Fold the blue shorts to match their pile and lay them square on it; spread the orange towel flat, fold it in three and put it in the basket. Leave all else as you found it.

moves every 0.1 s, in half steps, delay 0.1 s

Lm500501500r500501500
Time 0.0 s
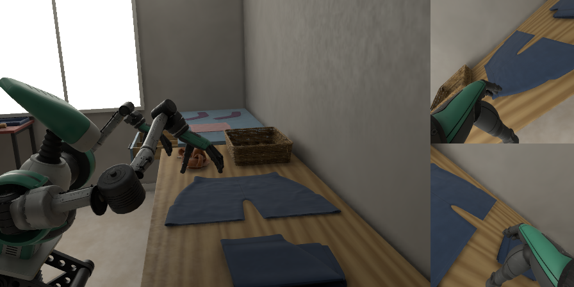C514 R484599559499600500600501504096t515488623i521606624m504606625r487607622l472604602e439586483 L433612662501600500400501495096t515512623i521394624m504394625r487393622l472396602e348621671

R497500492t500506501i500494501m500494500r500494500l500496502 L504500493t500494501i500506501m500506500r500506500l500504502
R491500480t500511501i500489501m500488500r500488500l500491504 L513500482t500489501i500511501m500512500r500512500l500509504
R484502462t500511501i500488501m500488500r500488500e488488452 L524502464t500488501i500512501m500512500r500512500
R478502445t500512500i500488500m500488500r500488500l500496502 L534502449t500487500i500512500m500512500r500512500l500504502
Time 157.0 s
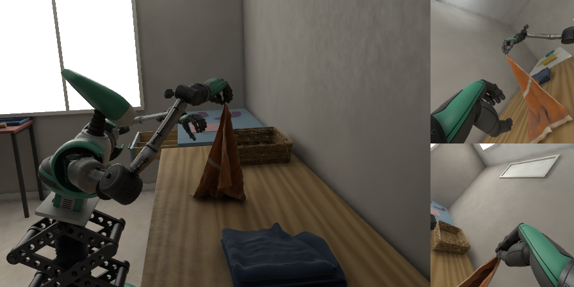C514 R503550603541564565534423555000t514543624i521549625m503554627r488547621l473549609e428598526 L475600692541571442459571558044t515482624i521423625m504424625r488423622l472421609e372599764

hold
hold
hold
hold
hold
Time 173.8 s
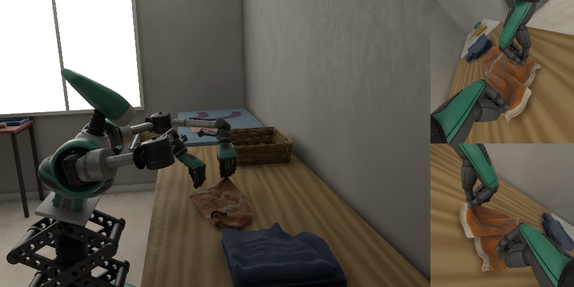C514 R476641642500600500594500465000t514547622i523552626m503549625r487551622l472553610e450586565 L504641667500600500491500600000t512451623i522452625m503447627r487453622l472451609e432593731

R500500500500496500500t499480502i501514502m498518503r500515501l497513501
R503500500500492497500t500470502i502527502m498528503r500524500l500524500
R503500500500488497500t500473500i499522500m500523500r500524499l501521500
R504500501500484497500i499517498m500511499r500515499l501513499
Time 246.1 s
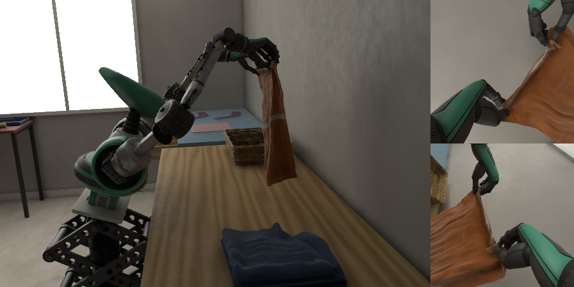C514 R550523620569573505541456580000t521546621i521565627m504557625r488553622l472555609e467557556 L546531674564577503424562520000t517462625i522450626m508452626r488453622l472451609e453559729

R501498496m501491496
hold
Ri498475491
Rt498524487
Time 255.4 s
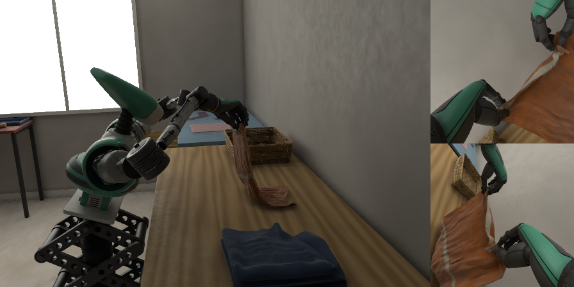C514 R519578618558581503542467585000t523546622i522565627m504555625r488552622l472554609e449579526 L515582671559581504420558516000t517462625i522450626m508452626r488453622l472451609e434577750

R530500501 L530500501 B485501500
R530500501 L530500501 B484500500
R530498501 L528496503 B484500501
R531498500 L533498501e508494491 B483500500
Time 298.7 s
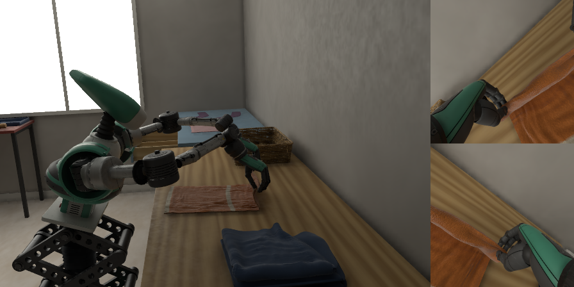C514 R531632602500600500600500497003t517542622i522561625m503561625r487555622l472556609e456590533 L530632662500600500400500503000t516455622i520440625m504442625r488446622l473445609e443590720

R460510503 L460510503i500519492
R459514502 L460512503
R460516500 L460516503t503475487
R462518502e489500480 L462518502t503475487
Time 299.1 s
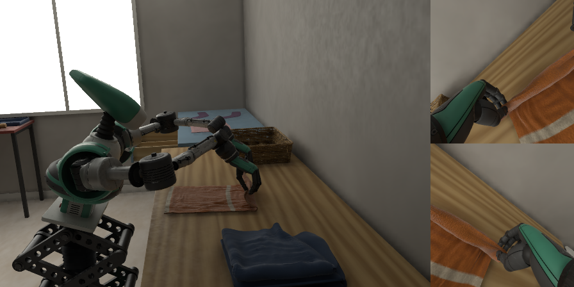C514 R522634602499600500600501497003t517542622i522561625m503561625r487555622l472556609e454591529 L522635662499600500400499503000t516455622i521440625m504442625r488447622l473445609e439591725

R465520502e490500485 L465520502e485502519
R465520502e491502486 L466520503r500501500e485500516
R467520502 L469520503i499520492
R470522502 L470524502
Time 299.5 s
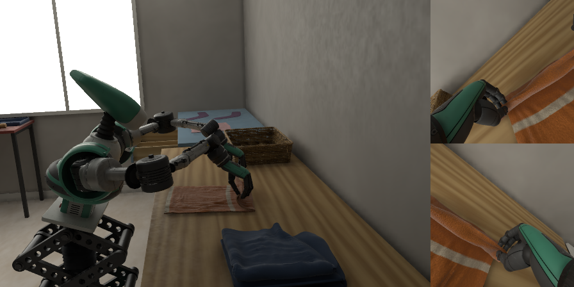C514 R515639603499600500600501497003t517542622i522561625m503561625r487555622l472556609e452591527 L515639663499600500400499503000t517455622i522440626m504443625r488447622l473445609e435592729

R473526502 L473528502
R473530502 L475532500l499501500
R476530502 L477532500
R480528500 L480528503
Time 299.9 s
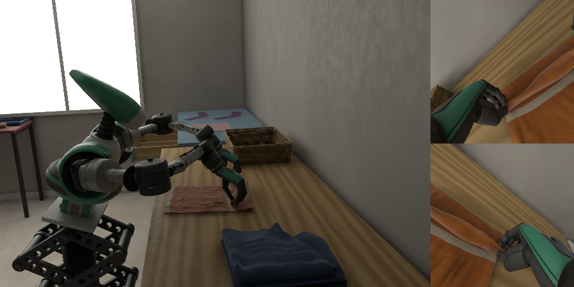C514 R510644603499600500600501497003t517542622i522561625m503561625r487555622l472556609e452593525 L510644663499600500400499503000t517455622i522440626m504443624r488447622l472445609e434594731

R486522500 L484522502
R489518500 L489518500
hold
Rm501489496
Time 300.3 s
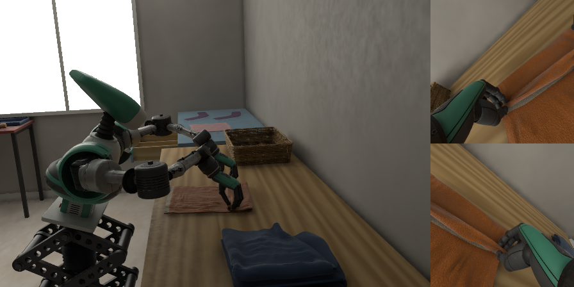C514 R508648603499600500600501497003t517542622i522561625m503561625r487555622l472556609e451595524 L507649663499600500400499503000t517455622i522440626m504443624r488447622l472446609e432596733

L500502500
hold
R500500500i498482493
R499500501t501518492i498486495m501492496r500501500l500502500 L497500500t501484492i498515495m500505498r500498500l500498500
R497500500t500503499i499494498m501497498r500505500l500505500 Lt499498499i498507498m500501500r500495500l500495500
R494500500t499488502i500503500m500504499r500510500l500509500 L494500500t498514502i499496500m500492501r500493499l500491500
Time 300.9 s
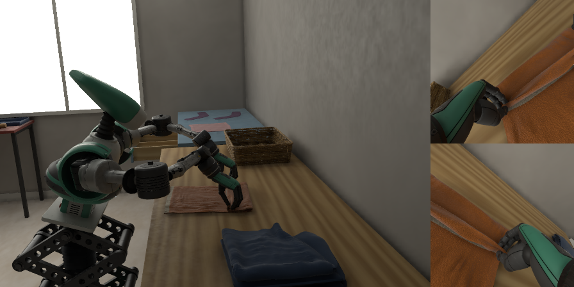C514 R507648603499600500600501497004t516542622i521561625m504560626r487555622l472557609e451595524 L507649663499600500400499503000t517456622i522440626m504443624r488446622l472445609e432596733

R493500499t499490502i500501500m500501499r500506500l500506500 L493500501t498511503i499500500m501497501r500495500l500494500
R492500500t499485502i500506500m500506500r500508500l500508500 L490500501t498516502i499495500m501492501r500491500l500492500
R489500500t499494501i500503500m500502500r500502500l500503500 L490500501t499505501i499498500m500496501r500496501l500497500
R487500502t500493500i500507500m500507500r500507500l500507500 L489502500t500507500i500492499m500490500r500492500l500493500
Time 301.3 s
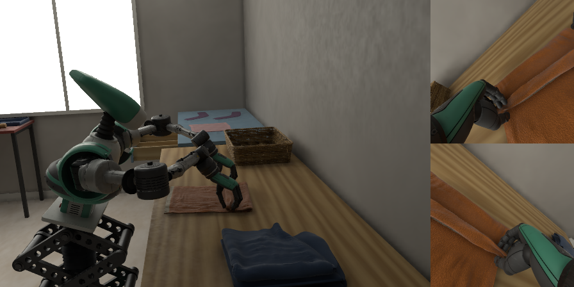C514 R506648603499600500600501497022t515528625i521565625m504565625r487565622l472567609e451595524 L506649663499600500400499503019t515470625i521437626m504437625r488437621l472435609e431596733

R487500502t500499500i500502500m500502500r500502500l500503500 L489502500t501500500i500497499m500495500r500498500l500499500
R486500500t500494500i500506500m500507500r500507500l500507500 L484502502t501505499i500492499m500491499r500494500l500494500
R483500500t500498500i500502500m500502500r500502500l500502500 L482502502t500502500i500496500m500495500r500498500l500497500
R480500500t500493500i500506500m500507500r500507500l500507500e494494494 L480500500t500508500i500491500m500491500r500493500l500492500e493492507
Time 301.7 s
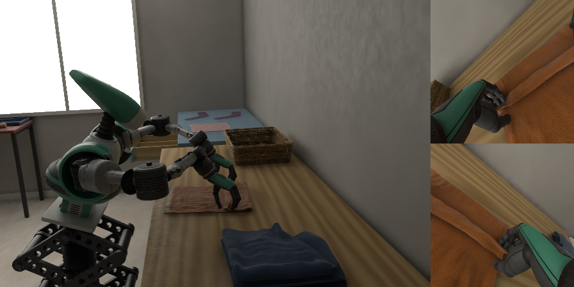C514 R503649603499600500600501497032t515523625i521571625m504571625r487571622l472573609e450595523 L503649663499600500400499503031t515474624i521429625m504428625r488431622l472430609e430596734

R480500500t500498500i500502500m500502500r500502500l500502500e494494492 L480500500t500505500i500494500m500494500r500495500l500495500
R479500502t500493500i500506500m500506500r500506500l500506500e497496497 L480500500t500509500i500490500m500490500r500491500l500492500
R480500500500500500500t500498500i500502500m500501500r500502500l500502500 L480500500t500504500i500495500m500495500r500496500l500497500
R480500500t500493500i500506500m500506500r500507500l501506500 L480502500t500507500i500493500m500493500r500493500l500494500
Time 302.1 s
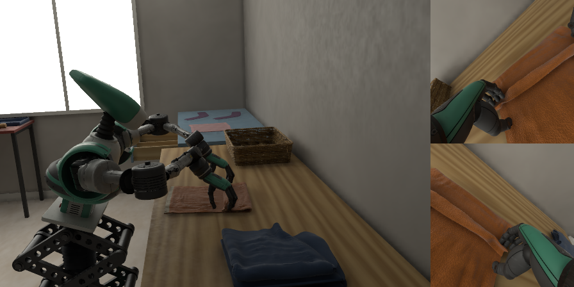C514 R499649603499600500600501497044t515517625i521577625m504576625r487577622l472579609e449594522 L499649663499600500400499503051t515483625i521417625m504417625r488423622l472421609e428595736

R482500502t500498500i500501500m500502500r500502500l500502500 L480500500r500496500
R479500502t500494500i500506500m500507500r500506500l501504500 L479500502t500507500i500495500m500495500r500494500l501496500
R480500500t500498500i500502500m500502500r500501500l500502500 L479500502m500497500r500496500l500496500
R480498500t500493500i500507500m500506500r500506500l500507500 L480500500501498501500t500505500i500496500m500496500r500495500l500494500
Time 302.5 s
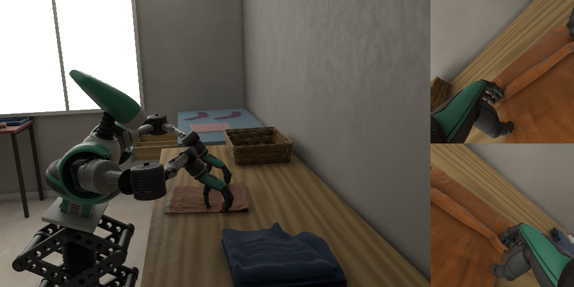C514 R495649603499600500600501497054t515513625i521581626m504581625r487582622l473583609e449595521 L495649663499600500400499503063t515489625i521411625m504411625r488417622l473416609e426596737

R482500502t500498500i500503500m500502500r500502500l500503500 L480500500t500505500m500497500r500495500l500494499
R480500500t500493500i500508500m500506500r500507500l500505499 L480500500500500500500t500505500i500497500m500497500r500495500
R480500500t501497500i500505500m500502500r500503500l500502500 L480500500t500505500i500497500m500497500r500495500l500496499
R480498500t501493500i500509499m500507500r500507500l500506498 L480502500t500505500i500497500m500497500r500496500l500496499
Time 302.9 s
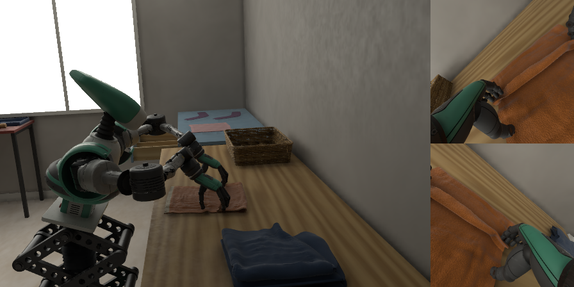C514 R491649603499600500600501497067t515506625i521590626m504587625r487588622l472590609e448595520 L491649663499600500400499502075t515496625i521406625m504406625r487410622l473408608e424596739

R479498502t500496500i500505499m500504500r500503500l500503499 L480500500t500504500i500497500m500497500r500496500l500497499
R479496502t500495500i500504500m500505500r500505499l500505498 L479496502i500499500m500499500
R479490502i500500501 L479490502
R479482502i500498500 L479484502i499502500m500502501
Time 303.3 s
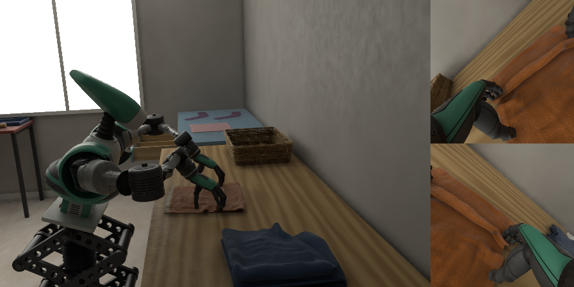C514 R487648603499600500600501497079t515501625i521596625m504593625r487593621l473593608e448595520 L486648663499600500400499502082t515499625i521403625m504403625r487406622l473405607e422596740

R477474500e494482494 L477476500i500503501m500503501
R477466500i500499500 L477466500
R480460500 L480458500i500502500m500502500
R483456500 L483456500
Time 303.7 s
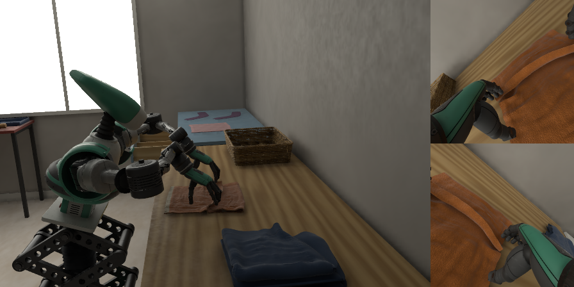C514 R483643603499600500600501497078t515500625i521594625m504593625r487594621l473593608e447592519 L482643663499600500400499502079t515500625i521406626m504405626r487406622l473405607e420595741

R486458500500500500500 L486456500
R489466500 L489466500
R492476500 L492476500e497484497
R497486500 L497488500
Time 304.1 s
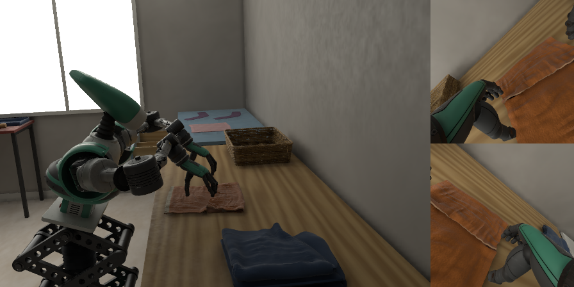C514 R480635603499600500600501497078t515500625i521594625m504593625r487594621l473593608e446589519 L480635663499600500400499502078t515500625i521407625m504406625r487406622l473405607e418593742

hold
L500498500
hold
hold
hold
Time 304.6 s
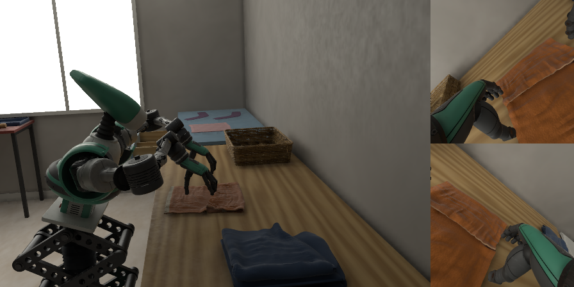C514 R480634604499600500600501497078t515500625i521594625m504593625r487594621l473593608e446588519 L479634663499600500400499502078t515500625i521407625m504406625r487406622l473405607e418591742

L500500500
B492501500
B477504501
B461507502
B451509503
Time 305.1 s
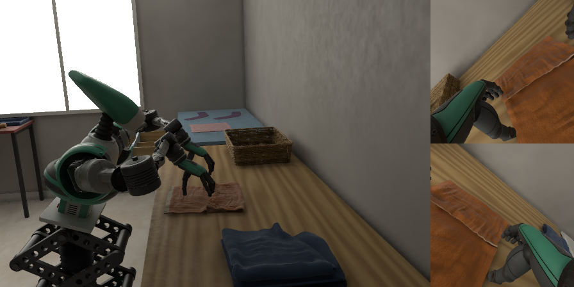C514 R473635605498600500600502497078t515500625i521594625m504593625r487594621l473594608e438588520 L472635664498600500400498502078t515500625i521407625m504406625r487406622l473405607e410591743

B449509503
B455508503
B468506502
B485503501
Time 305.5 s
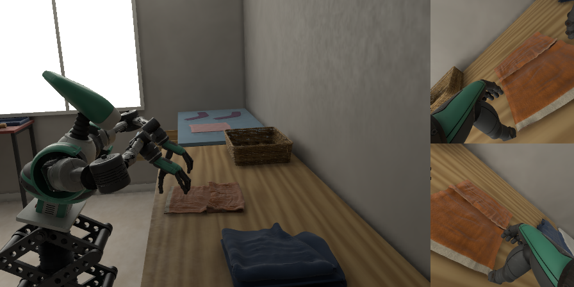C514 R452633608500600500600500498078t515500625i521594625m504593625r487594621l473594608e420588523 L451634668500600500400500501078t515500625i521407625m504406625r487406622l473405607e390591745

hold
hold
hold
hold
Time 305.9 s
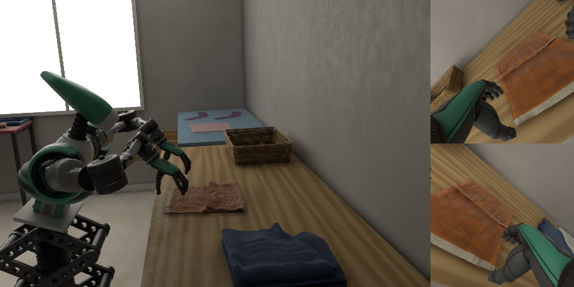C514 R453634608499600500600501498078t515500625i521594625m504593625r487594621l473594608e420588523 L452635668499600500400499501078t515500625i521407625m504406625r487406622l473405607e389591745

hold
hold
hold
hold
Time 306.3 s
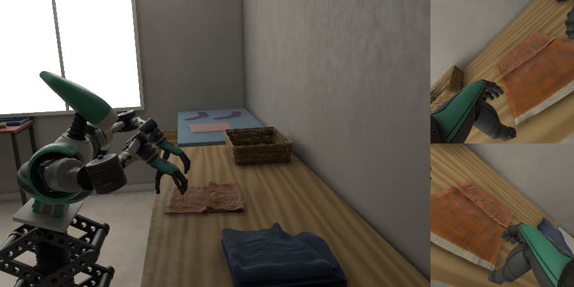C514 R452634608499600500600501498078t515500625i521594625m504593625r487594621l473594608e420588523 L451634668499600500400499501078t515500625i521407625m504406625r487406622l473405607e389591745

hold
hold
R501504499t500504500i500495500m500495500r500494500l500495502 L501502499t500496500i500506500m500505500r500505500l500504502
R503508497500498497500t500509500i500489500m500489500r500488500l500489502 L503508497500500497500t500490500i500512500m500511500r500510500l500510502
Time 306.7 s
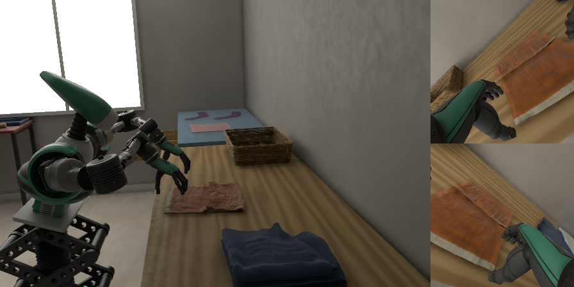C514 R452634608499600500600501498076t515501625i521592625m504592625r487592621l473592608e420589523 L452635668499600500400499501076t515499625i521408625m504408625r487407622l473406608e389591745

R503514494t500511500i500488500m500488500r500487500l500488501 L504514496t500489500i500513500m500512500r500512500l500511502
R503516494500498497500t500510500i500490500m500490500r500494500l500497500 L504516496500500497500t500490500i500506500m500510500r500510500l500506500
R504520493500496497500t500508500i500495500m500495500r500495500l500498499 L506520494499500496500t500497500i500504500m500505500r500505500l500504500
R506522494500496494500t500502500i500497500m500497500 L506522494500500494500t500497500m500503500r500503500l500503500
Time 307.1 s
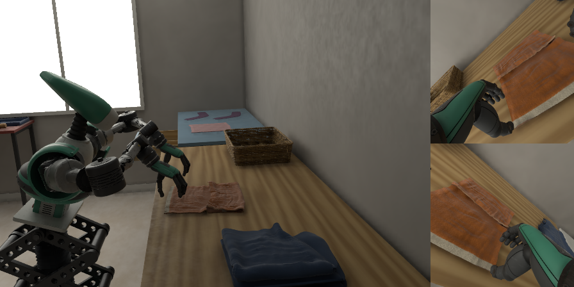C514 R453637607501600500600499500052t515512625i521580625m504580625r487581621l473583610e419590522 L453637667501600500400501501053t515487625i521420625m504420625r487420622l473417609e390592745

R506524494500496494500t500502500 L504524496500498494500t500497500
R503524494500496494500t500505500i500496500m500498500 L504522496500498494500t501493499i500504500m500503499
R501526496t500501500i500499500m501500500 L503524497t500499500i500501500m500501500
R503524497i500501500m500501500 L503524497
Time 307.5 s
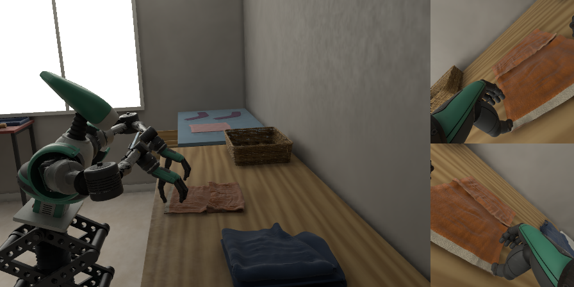C514 R454642606505600500600495503045t515517625i521576625m504577625r487578621l473580609e418593520 L454642666505600500400505500045t515483624i521423625m504423625r487422622l473420609e391594745

R504526499m500501500 L503526497t500502500m500499500
R504524499i500501500 L504524499
R503522497 L503524500
R500520497 L500520500
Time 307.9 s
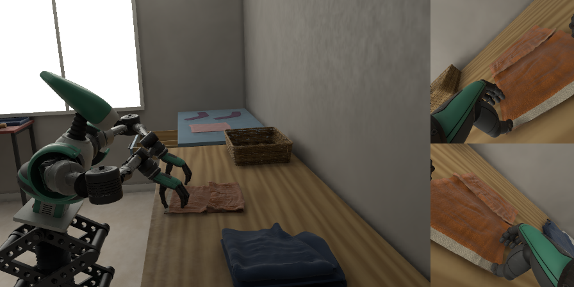C514 R455647606505600500600495503047t515515625i521578625m504578625r487578621l473580609e418595520 L455648666505600500400505500047t515484624i521423625m504422625r487422622l473420609e392596744

R500516500 L500516500
R500512500 L500512500
L500506500
hold
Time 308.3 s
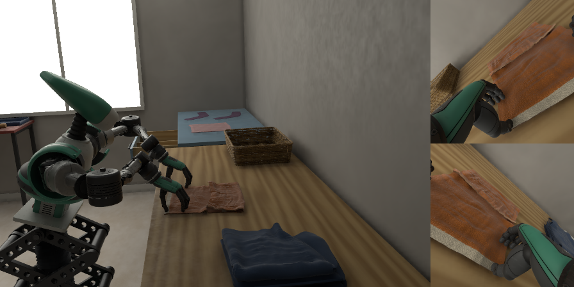C514 R455650605505600500600495503048t515515625i521578625m504578625r487578621l473580609e418597520 L455651666505600500400505500047t515485624i521423625m504422625r487422622l473420609e392598744

hold
R500502500t500501499 L500502500
R500504500 L500504500
R500506500 L500508500
L500508500
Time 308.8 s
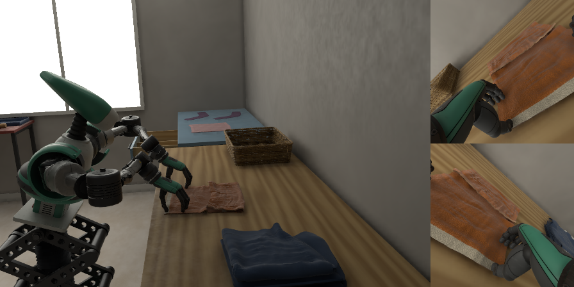C514 R455651605505600500600495503047t515516624i521578625m504578625r487578621l473580609e418597520 L455651666505600500400505500047t515484624i521423625m504422625r487422622l473420609e393598744

R500506500
Rt500500501
L500508500t500500501
R503508500t500500501
hold
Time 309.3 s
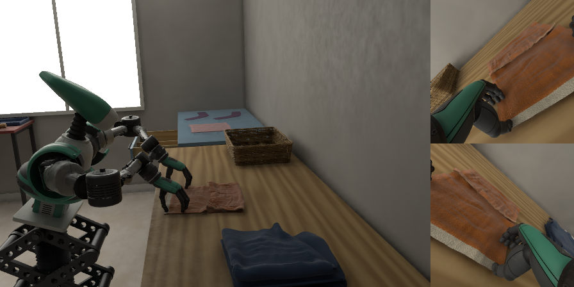C514 R455651605505600500600495503047t515516624i521578625m504578625r487578621l473580609e418597520 L455651665505600500400505500047t514484624i521422625m504422625r487422622l473420609e393598744

R500508500 L501508501
R500506500 Lt501500500
hold
Rt500501500i500499500r500496500l500496500 Lt501499500r500505500l500505500
Rt501513498i500493499m500497499r500494500l500494500 Lt501486498i500506500m500503500r500506500
R501508499t502526494i500486498m500493499 L501506501t502474494i500513498m500506499l500504500
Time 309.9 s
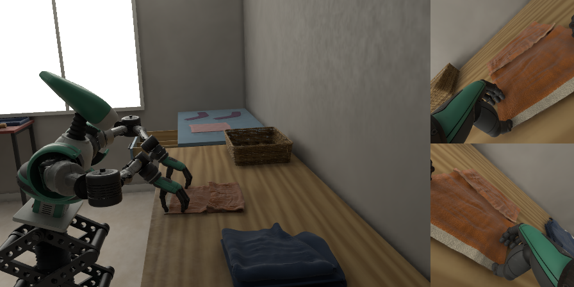C514 R455651605504600500600496503046t515516624i521577625m504578625r487576621l473578609e418597520 L455651665505600500400505500046t514484624i521423625m504422625r487424622l473423609e393598744

Rt503535490i499483496m500490498r500497500l500497500 Lt504465489i500518496m500509498l500503500
Rt503527491i499485496m500490498r500495500l500495500 Lt503473491i500516496m500510498r500505500l500505500
Rt501512496i500490498m500492499r500493500l500493500 L500504500t501489496i500509498m500508499r500506500l500506500
R499504501t500499501i500494499m500495500r500493500l500493500 L497506500t500500502i500505500m500505500r500507500l500507500
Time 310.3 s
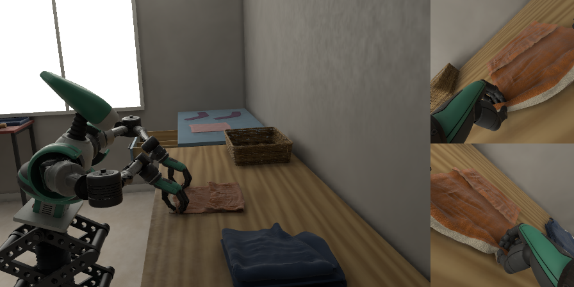C514 R456651605505600500600495503004t517546617i520564623m504567623r487570621l473572609e418598520 L455652666505600500400505500004t517454617i521437623m504433623r488430622l473428609e393598744

R500506500t499494503i500496500m500498501r500495500l500495500 Lt499505503i500503500m500502501r500506500l500506500
Rt499493503i500497500r500496500l500496500 L500508500t499507504i500502501r500505500l500505500
R500508500t499492504i500499501m500500501l500497500 L500508500t499506503i500501501m500501501
Rt499493503m500501501r500497500 Lt499506502i500499501r500502500l500502500
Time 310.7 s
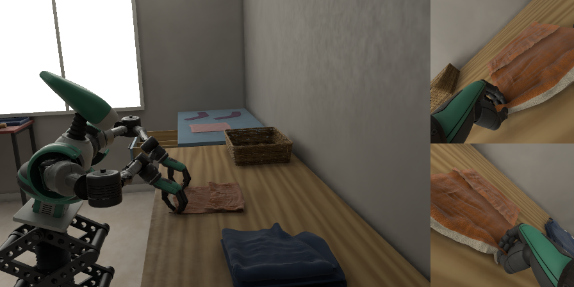C514 R456651605505600500600495503008t516540620i521562624m504564624r487563621l473565609e418598520 L455652666506600500400506500008t516460621i521439624m504435624r488437622l473435609e393598744

Rt499493503l500498500 Lr500502500l500502500
Ri500501500r500499500l500499500 Lt500505502
Rt499492502i500503501m500502501r500503500l500503500 Lt500507502i500497501m500499501r500498500l499498500
Rt499489502i500505501m500503501r500506500l500506500 Lt499510502i500495501m500498501r500494500l500494500
